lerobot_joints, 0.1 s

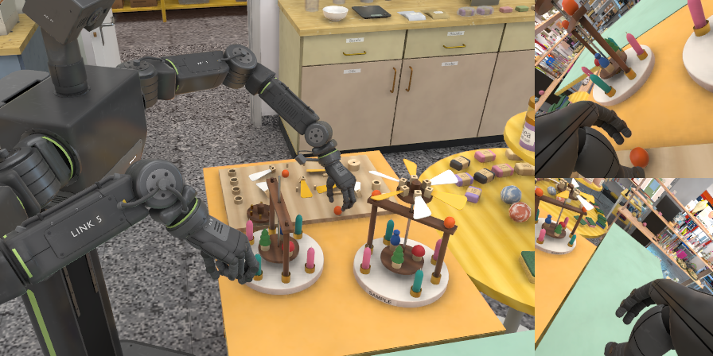R joints 113 75 -96 129 78 -73 48, 454 -250 334, 0 0 -100, 99 17 0, 30, tips 12 18 104, 20 61 105, 6 60 105, -8 34 55, -18 33 50. L joints 81 62 -114 79 116 -24 -34, 556 362 54, 0 0 -100, -84 54 0, 36, tips 13 -15 105, 20 -64 106, 6 -63 105, -9 -34 56, -18 -33 50. Torso joints 781. Base. Camera 668 -802 909, -22 80 -56, 97 26 -1
{"right_j1.pos": 112.6, "right_j2.pos": 74.7, "right_j3.pos": -95.7, "right_j4.pos": 129.2, "right_j5.pos": 78.1, "right_j6.pos": -73.0, "right_j7.pos": 47.5, "right_grip.pos": 37, "right_thumb_x.pos": 12.3, "right_thumb_y.pos": 18.2, "right_thumb_z.pos": 104.3, "right_index_x.pos": 19.9, "right_index_y.pos": 60.7, "right_index_z.pos": 105.2, "right_middle_x.pos": 5.6, "right_middle_y.pos": 60.5, "right_middle_z.pos": 105.1, "right_ring_x.pos": -8.4, "right_ring_y.pos": 34.1, "right_ring_z.pos": 55.2, "right_little_x.pos": -17.8, "right_little_y.pos": 32.6, "right_little_z.pos": 50.2, "left_j1.pos": 81.0, "left_j2.pos": 62.4, "left_j3.pos": -113.6, "left_j4.pos": 79.0, "left_j5.pos": 115.5, "left_j6.pos": -23.6, "left_j7.pos": -34.3, "left_grip.pos": 44, "left_thumb_x.pos": 12.8, "left_thumb_y.pos": -15.2, "left_thumb_z.pos": 104.5, "left_index_x.pos": 20.0, "left_index_y.pos": -63.9, "left_index_z.pos": 105.5, "left_middle_x.pos": 5.5, "left_middle_y.pos": -63.3, "left_middle_z.pos": 104.9, "left_ring_x.pos": -8.7, "left_ring_y.pos": -33.5, "left_ring_z.pos": 55.6, "left_little_x.pos": -18.3, "left_little_y.pos": -32.6, "left_little_z.pos": 49.9, "t1.pos": 781.3, "forward.pos": 0.0, "left.pos": 0.0, "turn_left.pos": 0.0}

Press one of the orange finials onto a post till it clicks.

{"right_j1.pos": 112.6, "right_j2.pos": 74.7, "right_j3.pos": -95.7, "right_j4.pos": 129.2, "right_j5.pos": 78.1, "right_j6.pos": -73.0, "right_j7.pos": 47.5, "right_grip.pos": 37, "right_thumb_x.pos": 12.4, "right_thumb_y.pos": 18.0, "right_thumb_z.pos": 104.3, "right_index_x.pos": 20.0, "right_index_y.pos": 60.2, "right_index_z.pos": 105.0, "right_middle_x.pos": 5.6, "right_middle_y.pos": 60.2, "right_middle_z.pos": 105.1, "right_ring_x.pos": -8.7, "right_ring_y.pos": 34.0, "right_ring_z.pos": 54.5, "right_little_x.pos": -17.3, "right_little_y.pos": 32.7, "right_little_z.pos": 49.6, "left_j1.pos": 77.9, "left_j2.pos": 61.6, "left_j3.pos": -112.0, "left_j4.pos": 77.3, "left_j5.pos": 117.3, "left_j6.pos": -22.5, "left_j7.pos": -37.2, "left_grip.pos": 44, "left_thumb_x.pos": 12.9, "left_thumb_y.pos": -15.0, "left_thumb_z.pos": 104.5, "left_index_x.pos": 20.0, "left_index_y.pos": -63.9, "left_index_z.pos": 105.5, "left_middle_x.pos": 5.5, "left_middle_y.pos": -62.9, "left_middle_z.pos": 104.8, "left_ring_x.pos": -8.8, "left_ring_y.pos": -33.9, "left_ring_z.pos": 55.2, "left_little_x.pos": -18.0, "left_little_y.pos": -32.6, "left_little_z.pos": 50.0, "t1.pos": 781.4, "forward.pos": -0.1, "left.pos": 0.1, "turn_left.pos": 0.0}
